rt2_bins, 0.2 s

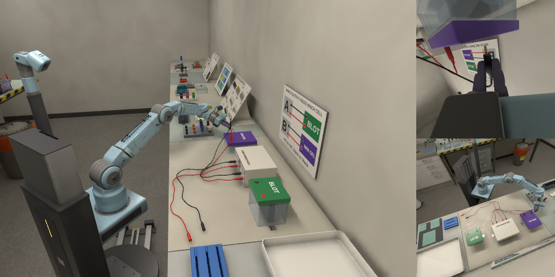R 752 -246 113, 6 -93 -35, 100 6 -1, 11. Base. Camera -526 -983 749, 74 51 -44, 56 -83 -2

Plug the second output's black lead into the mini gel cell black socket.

0 124 128 128 127 128 128 255 128 128 128
